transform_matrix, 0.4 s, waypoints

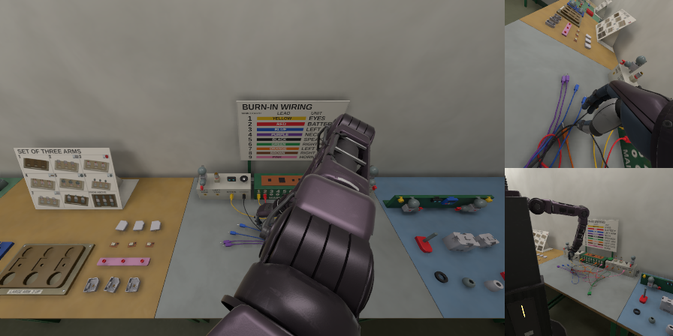R 226 -398 109, -4 10 -99, 99 14 -3, 19, tips 13 23 105, 20 55 106, 6 55 106, -8 34 56, -18 33 50. Base. Head -60 46. Camera 90 -74 795, 35 -60 -72, -87 -50 0
matrix: -0.140 0.989 -0.041 0.226 0.985 0.144 0.099 -0.398 0.104 -0.026 -0.994 0.109; gripper: 0.019; thumb: 0.013 0.023 0.105; index: 0.020 0.055 0.106; middle: 0.006 0.055 0.106; ring: -0.008 0.034 0.056; little: -0.018 0.033 0.050
base: 0.000 0.000 0.000
head: -1.046 0.804

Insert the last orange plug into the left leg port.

matrix: 0.387 0.922 0.034 0.200 0.917 -0.388 0.097 -0.415 0.102 -0.006 -0.995 0.097
head: -1.044 0.805
